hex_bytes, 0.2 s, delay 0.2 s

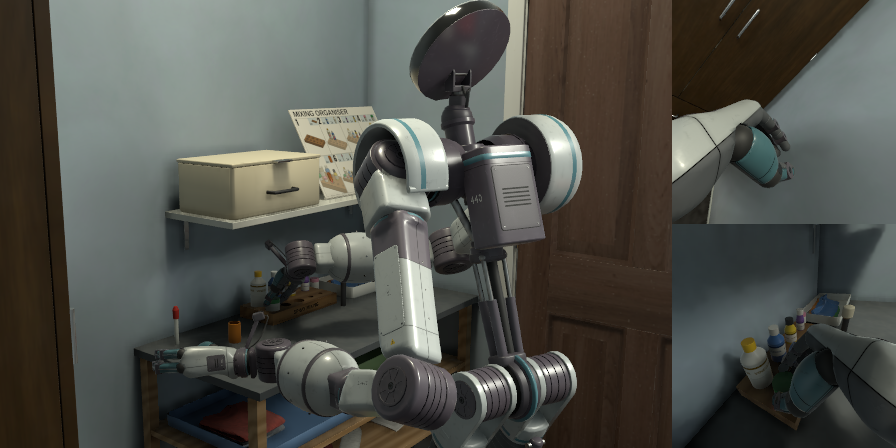R -188 647 2205, -56 79 26, 42 -1 91, 37, tips 21 28 153, 29 84 155, 6 86 155. L -380 620 1647, -77 18 62, 64 9 77, 22, tips 21 -37 154, 30 -80 155, 6 -79 155. Base. Camera 718, 0 19 98, 100 0 0

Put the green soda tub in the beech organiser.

800800800800800800A7C7F579B80E80285280E80081E80C800800800800800800D05800800800800800800800800800800800800
